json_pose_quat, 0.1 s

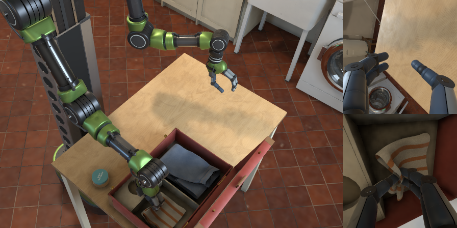R 617 -243 57, 33 0 -94, 94 -5 33, 0, tips 0 -9 146, 12 6 147, -12 7 147. L 521 371 117, 65 0 -76, -74 -25 -63, 45, tips 0 32 146, 12 -30 147, -12 -30 147. Base. Camera 974 -680 1323, -36 50 -79, 78 63 5
{"right": {"position": [0.617, -0.243, 0.057], "rotation": [0.117, 0.713, 0.681, 0.121], "gripper": 0.000, "thumb": [0.000, -0.009, 0.146], "index": [0.012, 0.006, 0.147], "middle": [-0.012, 0.007, 0.147]}, "left": {"position": [0.521, 0.371, 0.117], "rotation": [0.211, -0.742, 0.575, -0.273], "gripper": 0.045, "thumb": [0.000, 0.032, 0.146], "index": [0.012, -0.030, 0.147], "middle": [-0.012, -0.030, 0.147]}, "base": [0.000, 0.000, 0.000]}

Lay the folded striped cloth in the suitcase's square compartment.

{"right": {"position": [0.623, -0.242, 0.054], "rotation": [0.120, 0.714, 0.679, 0.121], "thumb": [0.000, -0.009, 0.144], "index": [0.012, 0.009, 0.145], "middle": [-0.012, 0.009, 0.145]}, "left": {"rotation": [0.212, -0.741, 0.575, -0.274], "thumb": [0.000, 0.031, 0.146]}}
